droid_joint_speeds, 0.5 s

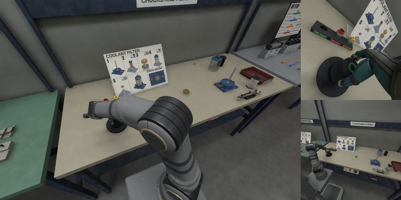R joints -36 12 -2 112 -46 48 92, 459 165 71, -1 -1 -100, 88 -48 0, 64, tips 12 1 105, 20 78 105, 5 78 105. Torso joints 514. Base. Camera 15 130 608, 65 -26 -71, -37 -93 0

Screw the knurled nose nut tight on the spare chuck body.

[0.57, -0.14, 0.21, 0.18, 1.41, -0.72, -2.58, 0.20, 0.000, 0.000, 0.000, 0.000, 0.000, 0.000, 0.000, 0.000, 0.000, 0.000, 0.000, 0.000, 0.000]
